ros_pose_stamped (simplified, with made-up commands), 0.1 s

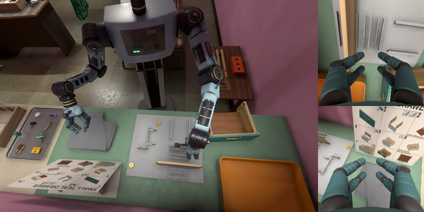R 410 -401 261, 64 6 -77, 9 -100 0, 22, tips 18 -19 131, 19 19 131, -19 19 131, -19 -19 131. L 585 148 150, 0 0 -100, -99 14 0, 29, tips 19 23 131, 19 -22 131, -19 -23 131, -19 23 131. Base. Camera 722 4 947, -48 2 -88, 15 99 -6
right_pose: {position: {x: 0.4104, y: -0.4014, z: 0.2610}, orientation: {x: -0.939, y: -0.040, z: -0.341, w: 0.015}}
right_gripper: {position: 0.0224}
right_thumb: {thumb_x: 0.0184, thumb_y: -0.0194, thumb_z: 0.1314}
right_index: {index_x: 0.0186, index_y: 0.0192, index_z: 0.1309}
right_middle: {middle_x: -0.0186, middle_y: 0.0194, middle_z: 0.1307}
right_ring: {ring_x: -0.0186, ring_y: -0.0189, ring_z: 0.1309}
left_pose: {position: {x: 0.5855, y: 0.1477, z: 0.1502}, orientation: {x: 0.656, y: -0.754, z: 0.000, w: 0.001}}
left_gripper: {position: 0.0290}
left_thumb: {thumb_x: 0.0186, thumb_y: 0.0228, thumb_z: 0.1310}
left_index: {index_x: 0.0186, index_y: -0.0224, index_z: 0.1307}
left_middle: {middle_x: -0.0186, middle_y: -0.0227, middle_z: 0.1309}
left_ring: {ring_x: -0.0186, ring_y: 0.0234, ring_z: 0.1312}
base: {forward: 0.0000, left: 0.0000, turn_left: 0.000}

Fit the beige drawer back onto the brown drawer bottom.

right_pose: {position: {x: 0.4099, y: -0.4008, z: 0.2615}, orientation: {x: -0.939, y: -0.041, z: -0.342, w: 0.014}}
right_gripper: {position: 0.0226}
right_thumb: {thumb_x: 0.0185, thumb_y: -0.0189, thumb_z: 0.1319}
right_index: {index_x: 0.0186, index_y: 0.0187, index_z: 0.1310}
right_middle: {middle_x: -0.0186, middle_y: 0.0195, middle_z: 0.1306}
right_ring: {ring_x: -0.0186, ring_y: -0.0190, ring_z: 0.1308}
left_pose: {position: {x: 0.5849, y: 0.1485, z: 0.1504}, orientation: {x: 0.657, y: -0.754, z: 0.001, w: 0.001}}
left_gripper: {position: 0.0293}
left_thumb: {thumb_x: 0.0186, thumb_y: 0.0229, thumb_z: 0.1310}
left_index: {index_x: 0.0186, index_y: -0.0228, index_z: 0.1308}
left_middle: {middle_x: -0.0186, middle_y: -0.0230, middle_z: 0.1310}
left_ring: {ring_x: -0.0186, ring_y: 0.0233, ring_z: 0.1313}
base: {forward: 0.0119, left: -0.0438, turn_left: -0.054}
